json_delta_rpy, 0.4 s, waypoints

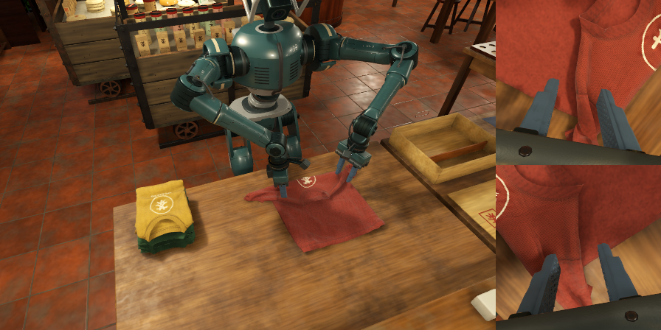R 464 -102 881, 4 16 -99, 93 -37 -3, 40. L 471 134 880, 3 -18 -98, -94 -33 3, 41. Base. Camera 1132 -439 1691, -70 22 -68, 31 95 -2

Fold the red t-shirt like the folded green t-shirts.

{"right": {"position": {"x": -5.4, "y": 10.1, "z": -14.4}, "rotation": {"roll": -1.7, "pitch": 3.4, "yaw": -10.4}}, "left": {"position": {"x": -3.5, "y": -8.6, "z": -14.0}, "rotation": {"roll": 1.9, "pitch": 1.6, "yaw": 2.8}}, "base": {"forward": 0.0, "left": -0.1, "turn_left": 0.0}}
